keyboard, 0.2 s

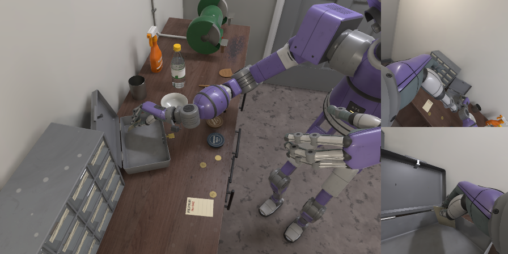R -214 775 668, -74 67 -11, -61 -59 52, 0, tips 15 40 124, 21 52 126, 4 52 124, -13 49 121. L 217 358 304, -53 44 73, 80 -2 60, 96, tips 15 12 123, 21 -106 124, 4 -106 125, -13 -107 122. Camera 858, 0 77 64, 100 0 0

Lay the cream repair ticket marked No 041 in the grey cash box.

R> f8
